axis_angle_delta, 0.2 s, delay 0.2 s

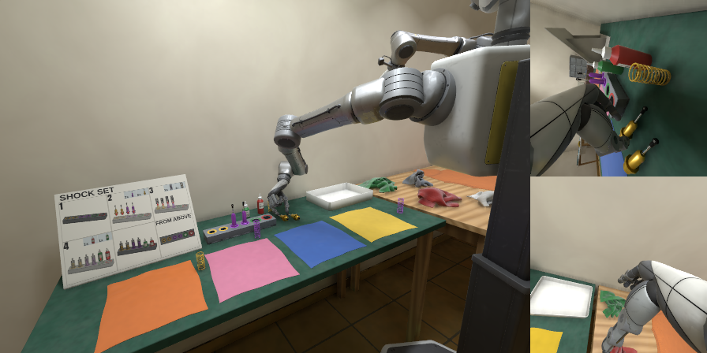R 562 31 498, 0 0 -100, 100 0 0, 104, tips 9 -10 133, 25 112 135, 7 113 135, -11 113 131. L 495 513 40, -58 -26 -77, 40 -92 1, 19, tips 15 -26 134, 16 -76 136, 7 -47 80, -11 -43 71. Base. Camera -536 626 482, 97 -4 -25, -6 -100 -6

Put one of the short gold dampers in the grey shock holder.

right position: 0.0 0.0 0.0; rotation: 0.71 -0.56 0.43 0.1
left position: -0.1 0.0 -0.4; rotation: 0.84 -0.52 0.14 0.5; gripper: 1.9; thumb: 0.0 0.1 0.0; index: 0.0 0.1 -0.1; middle: 0.0 0.0 0.0; ring: 0.0 0.0 0.0
base: 0.0 0.0 0.0
